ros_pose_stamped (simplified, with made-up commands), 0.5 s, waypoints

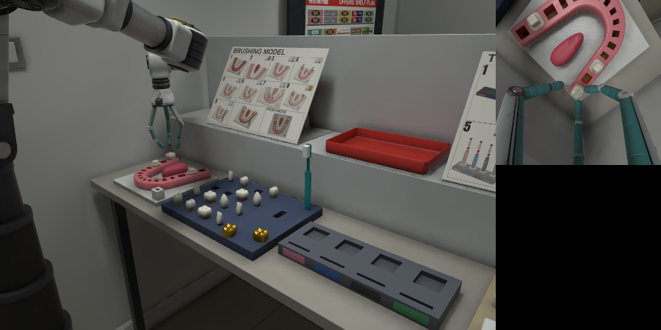R 637 -18 78, 1 0 -100, 11 99 0, 39, tips 0 -38 199, 17 10 200, -17 10 199. Base. Camera -445 -721 466, 88 32 -36, 33 -94 -3
pose: {position: {x: 0.6368, y: -0.0181, z: 0.0784}, orientation: {x: 0.056, y: 0.998, z: -0.001, w: 0.003}}
gripper: {position: 0.0388}
thumb: {thumb_x: 0.0000, thumb_y: -0.0384, thumb_z: 0.1994}
index: {index_x: 0.0166, index_y: 0.0100, index_z: 0.1996}
middle: {middle_x: -0.0170, middle_y: 0.0098, middle_z: 0.1993}
base: {forward: 0.0000, left: 0.0000, turn_left: 0.000}

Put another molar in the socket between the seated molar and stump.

pose: {position: {x: 0.4953, y: -0.1705, z: 0.0871}, orientation: {x: -0.266, y: 0.964, z: 0.000, w: 0.002}}
gripper: {position: 0.0389}
thumb: {thumb_x: 0.0000, thumb_y: -0.0391, thumb_z: 0.1994}
index: {index_x: 0.0168, index_y: 0.0100, index_z: 0.1995}
middle: {middle_x: -0.0171, middle_y: 0.0097, middle_z: 0.1993}
base: {forward: 0.0000, left: 0.0001, turn_left: 0.000}
